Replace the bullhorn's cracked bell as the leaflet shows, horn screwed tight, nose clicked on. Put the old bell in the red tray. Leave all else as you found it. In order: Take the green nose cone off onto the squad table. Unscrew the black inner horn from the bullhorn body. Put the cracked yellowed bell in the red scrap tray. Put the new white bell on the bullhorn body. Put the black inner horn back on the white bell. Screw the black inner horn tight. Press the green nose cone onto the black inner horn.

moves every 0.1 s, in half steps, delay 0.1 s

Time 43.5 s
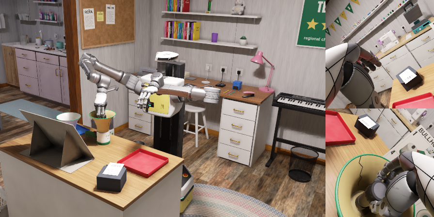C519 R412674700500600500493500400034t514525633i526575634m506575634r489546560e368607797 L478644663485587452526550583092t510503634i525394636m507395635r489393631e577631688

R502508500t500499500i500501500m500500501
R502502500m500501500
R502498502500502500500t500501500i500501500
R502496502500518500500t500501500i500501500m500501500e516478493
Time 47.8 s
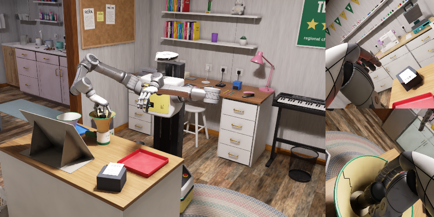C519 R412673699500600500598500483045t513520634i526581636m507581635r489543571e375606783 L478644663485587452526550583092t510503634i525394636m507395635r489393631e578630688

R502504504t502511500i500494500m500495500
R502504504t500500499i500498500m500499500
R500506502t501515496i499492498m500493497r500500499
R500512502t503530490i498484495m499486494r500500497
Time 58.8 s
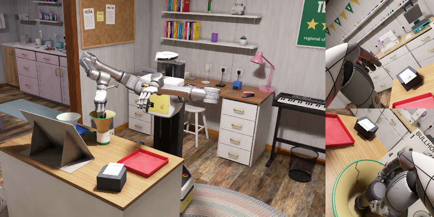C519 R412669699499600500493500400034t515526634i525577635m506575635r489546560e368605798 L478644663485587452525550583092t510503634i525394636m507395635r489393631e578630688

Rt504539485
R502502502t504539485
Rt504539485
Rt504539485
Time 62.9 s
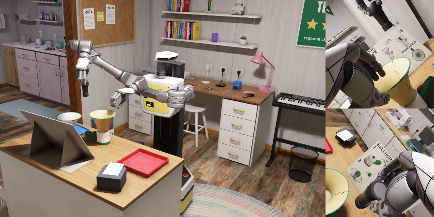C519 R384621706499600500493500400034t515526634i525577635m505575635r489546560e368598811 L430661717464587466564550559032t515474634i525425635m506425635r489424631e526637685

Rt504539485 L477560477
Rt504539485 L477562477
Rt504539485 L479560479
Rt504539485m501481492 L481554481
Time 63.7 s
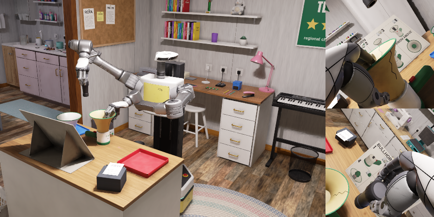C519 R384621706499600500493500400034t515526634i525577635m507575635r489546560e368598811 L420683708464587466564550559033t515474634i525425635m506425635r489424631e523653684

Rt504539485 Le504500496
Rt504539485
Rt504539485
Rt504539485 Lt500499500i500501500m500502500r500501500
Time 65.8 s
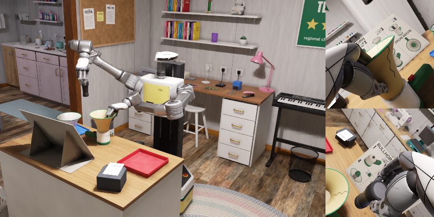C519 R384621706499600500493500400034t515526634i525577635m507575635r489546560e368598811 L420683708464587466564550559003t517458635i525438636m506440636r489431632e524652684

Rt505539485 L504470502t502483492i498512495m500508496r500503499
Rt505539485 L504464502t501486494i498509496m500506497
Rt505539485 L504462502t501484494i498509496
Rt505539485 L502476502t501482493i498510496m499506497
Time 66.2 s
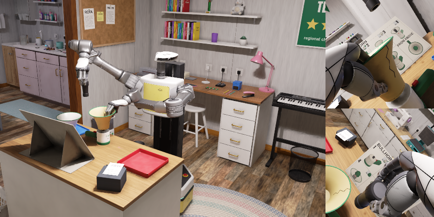C519 R384621706499600500493500400034t515526634i525577635m507575635r489546560e368598811 L420676708464587466564550559000t517457634i525440635m507442635r489433631e524648684

Rt505539485 Lt501481493i498512496m499507497r500502500
Rt505539485 Lt501481493
Rt505539485 L504500500t501481493i498512495
Rt505539485 L506500498t501481493r500502499
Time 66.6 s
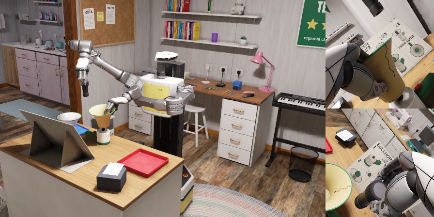C519 R384621706499600500493500400034t515526634i525577635m507575635r489546560e368598811 L420674708464587466564550559000t517457634i524440636m506442635r489434631e524647684

Rt505539485 L512502491500496502500t501481492i499512495e512496497
Rt505539485 L523506479498492502500t501481492e518496497
Rt505539485 L538510464496484502500t501481492e526504493
Rt505539485m499480492 L550514450496480500500t501481492e536510492
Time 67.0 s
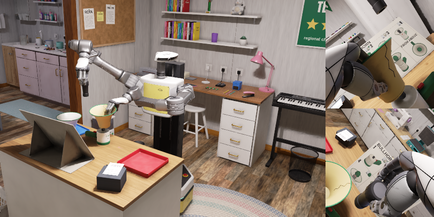C519 R384621706499600500493500400034t515526634i525577635m507575635r489546560e368598811 L423675705464586464561551561000t517457634i525440635m506442635r489434631e527647683

Rt505539485 L563516439496474500500t501481492e547508490
Rt505539485 L569520431496470502500t500481492e553508490
Rt505539485 L573520427494468502500t500481492e555510491
Rt505539485 L574518425494468500500t500481492e552510492
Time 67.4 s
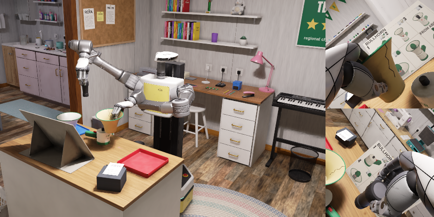C519 R384621706499600500493500400034t515526634i525577635m506575635r489546560e368599811 L434678693470585457550553569000t517457634i525440635m506442635r489434631e535649682

Rt505539485 L574518425494468498500t500481492e550506494
Rt505539485 L572520425494468500500t500481492e546506498
Rt505539485 L572520425494468500500t500481492
Rt505539485 L574520425494468498500t500481493
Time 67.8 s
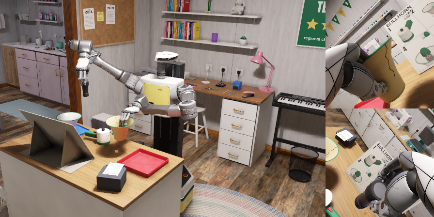C519 R384621706499600500493500400034t515526634i525577635m506575635r489546560e368598811 L449681677481583448534555576000t517457634i525440635m506442635r489434631e546651681

Rt506539485 L574520425494470498500t500481493e546508500
Rt506539485 L572520425494470498500t500481493e542506502
Rt506539485 L572520425494468498500t500481492e536504502
Rt506539485 L569522427494468498500t500481492e530508501
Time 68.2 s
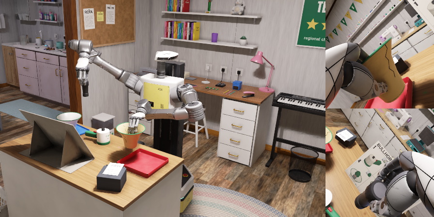C519 R385621706499600500493500400034t515526634i525577635m506575635r489546560e368598811 L466686659496581442515558580000t517457634i525440635m506442635r489434631e557654681

Rt506539485 L561524435494474498500t500481492e526512501
Rt506539485 L553534446496478498500t500482493e520514503
Rt506539485 L534546466496486500500t499482493
Rt506539485 L517550483498492500500t499482493
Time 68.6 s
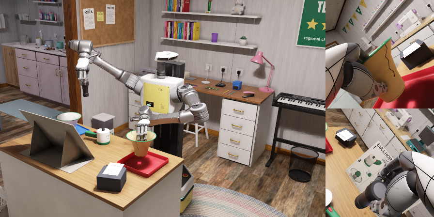C519 R385621706499600500493500400034t515526634i525577635m506575635r489546560e368598811 L477691647506580440503560580000t517457634i525440635m506442635r489434631e562656681

Rt506539485 L506552496t499482493
Rt506539485 L502544500t499482493
Rt506539485 L502534502498500500500t499482493e494512500
Rt506539485 L502526502t499482493
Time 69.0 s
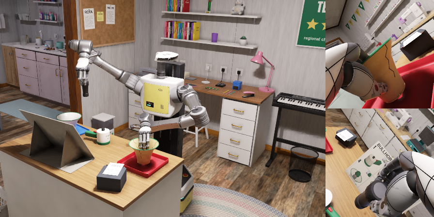C519 R385621706499600500493500400034t515526634i525577635m506575635r489546560e368598811 L480701644509579440500560580000t517457634i525440635m506442635r489434631e562663682

Rt506539485 L500514502t499482493
Rt506539485 Lt499482493
Rt506539485 L502500502t499482493
Rt506539485 Lt499482493
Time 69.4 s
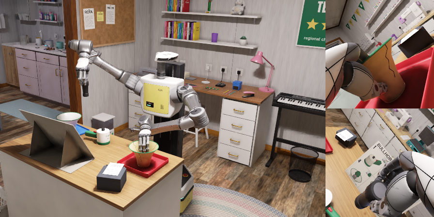C519 R385621706499600500493500400034t515526634i525577635m506575635r489546560e368598811 L480704644509579439500561579000t517457634i525440635m506442635r489434631e561663682

Rt506539485 Lt499486495i499509497m500505498
Rt506539485 Lt500495498i500503499m500502499r500501500
Rt506539485 L500498502t500501500i499500500m500499500r500499500
Rt506539485 L500496502i499499500
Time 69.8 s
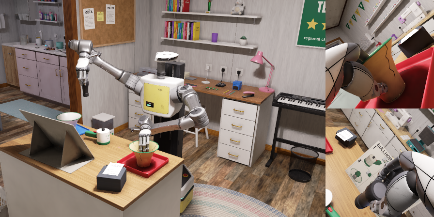C519 R385621706499600500493500400034t515526634i525577635m506575635r489546560e368598811 L480704644509579439500561579002t517458634i525439636m507441636r489434631e561663682

Rt506539485 L502492502m500499500r500499500
Rt506539485 L502490502t500500499i500499500m500499500r500498500
Rt506539485 L502490502t500502500i500497500m500497500r500497500
Rt506539485 L502490504t499507500i500493499m500493500r500493500
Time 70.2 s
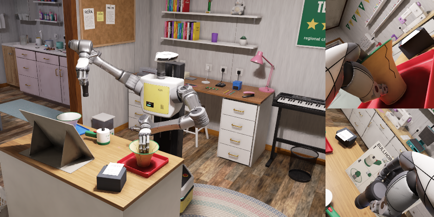C519 R385621706499600500493500400034t515526634i525577635m506575635r489546560e368598811 L480702644509579439500561579005t517460634i525437636m507439636r489432631e561662682

Rt506539485 L502488504502500502500t498511500i500491499m500490499r500490500
Rt506539485 L502484508508500504500t498512500i500490500m500489500r500489500
Rt506539485 L501480514512500507500t499509500m500492500
Rt506539485 L501474518512500507500t499504500i500497500r500497500
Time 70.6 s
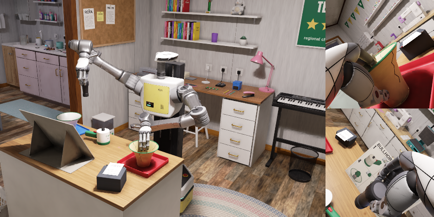C519 R385621706499600500493500400034t515526634i525577635m506575635r489546560e368598811 L480699646506582443499557582030t515473634i525426635m507427636r489419631e563661682

Rt506539485 L501470520512498507500t500501500r500501500
Rt506539485 L501460526510498506500e500472498
Rt506539485 L500450534508500504500r500502500
Rt506539485 L498438542r500503500
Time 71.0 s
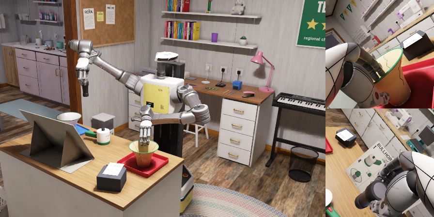C519 R385621706499600500493500400034t515526634i525577635m506575635r489546560e368599811 L479692650503586449496552586032t515474634i525425635m507425635r489420631e564658682

Rt506539485 L492436548502502500500
Rt506539485 L476450553500508500500r500503500
Rt506539485 L457470556500514500500e460482494
Rt506539485 L437488561500520500500e446488493
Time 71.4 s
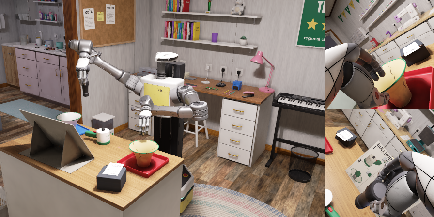C519 R385621706499600500493500400034t515526634i525577635m506575635r489546560e368599810 L476681660500586450499550586032t515474634i525425635m507425635r489424631e561653681

Rt506539485 L423498568500526500500e436492495
Rt506539485 L415502572500528500500
Rt506539485 L415498572500528500500
Rt506539485 L414500574502530500500e428500503
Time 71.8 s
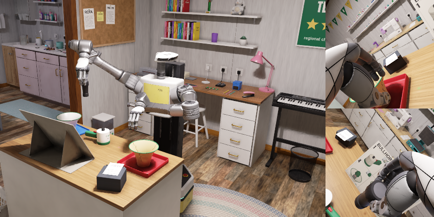C519 R384621706499600500493500400034t515526634i525577635m506575635r489546560e368599810 L459680674492586450515551585032t515474634i525425635m507425635r489424631e548651681

Rt506539485 L414502574502530500500e430496505
Rt506539485 L412502574500530502500e430494507
Rt506539485 L413504572500530500500e429500511
Rt506539485 L413498572500530500500e431494513
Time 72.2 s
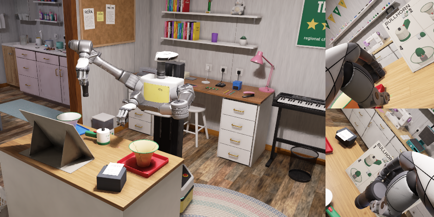C519 R384621706499600500493500400034t515526634i525577635m506575635r489546560e368598811 L440680690482586453532550580032t515474634i525425635m507425635r489424631e532651682

Rt506539485 L415500572500530502500e435496515
Rt506539485 L415500572502530502500e437498519
Rt506539485 L415500570502530502500e441496519
Rt506539485 L415500572500532502500e443494521
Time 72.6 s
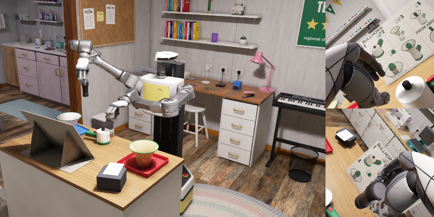C519 R384621706499600500493500400034t515526634i525577635m506575635r489546560e368598811 L419680707472587459551550571032t515474634i525425635m507425635r489424631e514650687

Rt506539485 L415500572500532502500e443492525
Rt506539485 L413500570502530502500e443494527
Rt506539485 L413498570502530502500e445502527
L415500570500530502500e447500530
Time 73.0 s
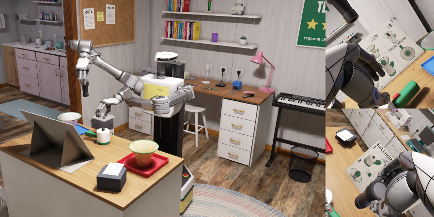C519 R384621706499600500493500400034t515526634i525577635m506575635r489546560e368598810 L403680720465587465563549560032t515474634i525425635m507425635r489424631e504649692

L415500570500530502500e449500530
L415500570502530504500e448498536
L415498566502530504500
L425500559500528502500
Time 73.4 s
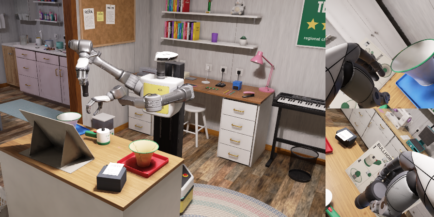C519 R384621706499600500493500400034t515526634i525577635m506575635r489546560e368598810 L384680735458587473574549546032t515474634i525425635m507425635r489424631e492649699

L438498551500524502500
L456498538502516502500e475498521
L471498523502510504500
L488498509
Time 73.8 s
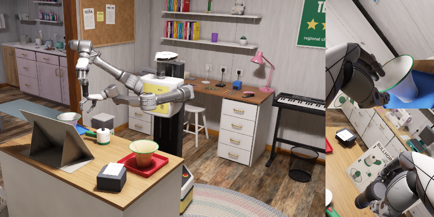C519 R384621706499600500493500400034t515526634i525577635m506575635r489546560e368598810 L372680745455587479580549535032t515474634i525425635m507425635r489424631e484649706

L498500502500502502500
hold
hold
L494516498
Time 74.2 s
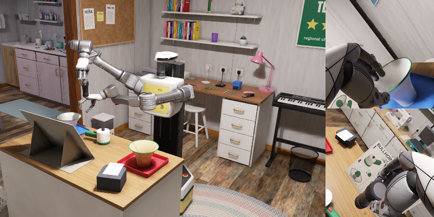C519 R384621706499600500493500400034t515526634i525577635m506575635r489546560e368598810 L371679746454587480580550533032t515474634i525425635m507425635r489424631e483649707

L484532493
L476550491
L471560487e485536513
L470562489e485536515
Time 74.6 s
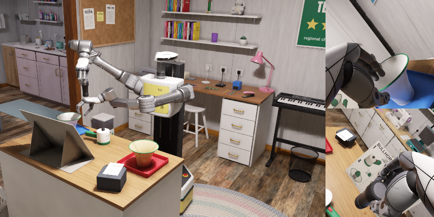C519 R384621706499600500493500400034t515526634i525577635m506575635r489546560e368598810 L366687744454587480580550533032t515474634i525425635m507425635r489424631e481654708

L472558489e487538515
L476552491e491538514
L480548491e491532514
L484538493e489524514
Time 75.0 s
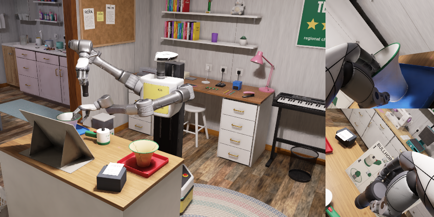C519 R384621706499600500493500400034t515526634i525577635m506575635r489546560e368598810 L360700742454587480580550533032t515474634i525425635m507425635r489424631e478663712

L488532493e494518510
L494518496
hold
hold
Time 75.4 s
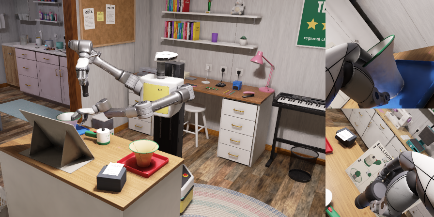C519 R384621706499600500493500400034t515526634i525577635m506575635r489546560e368598810 L358704741454587480580550533032t515474634i525425635m507425635r489424631e477665713

hold
Lt500499500i500501500m500502500r500501500
Lt501496500i500504500m500505500r500504500
Lm500505500
Lt501496500i500504500m500505500r500504500
Lt501496500i500504500m500505500r500504500
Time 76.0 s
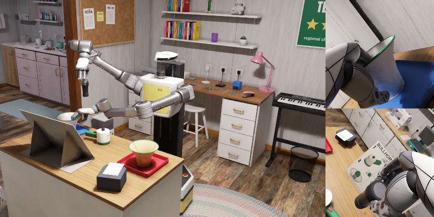C519 R384621706499600500493500400034t515526634i525577635m506575635r489546560e368598810 L358704741454587480580550533024t515470634i525429635m507430635r489428631e477665713

Li500504500m500505500r500504500
Lt501497500i500504500m500505500r500504500
Lt501497500i500504500m500506500r500499500
Lt501497500i500504500m500506500
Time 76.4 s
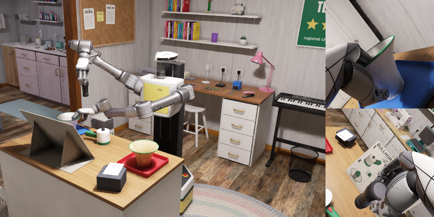C519 R384621706499600500493500400034t515526634i525577635m506575635r489546560e368598810 L358704741454587480580550533015t516466634i525434635m507437636r489432631e477665713

Lt501496500i500504500m500506499
Li500505500m500500499
Lt501497500i500505500
Lt501497500i500505500
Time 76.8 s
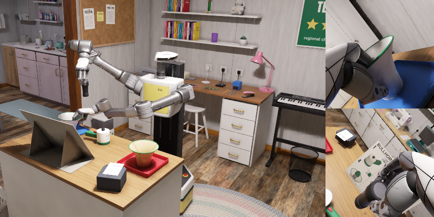C519 R384621706499600500493500400034t515526634i525577635m506575635r489546560e368598810 L358704741454587480580550533006t516462634i525439636m507440635r489430631e477665713

Lt500497500i500500499
Lt500497500
Lt500501500i500500499
Lt500494498i499507499m500502499r500501500
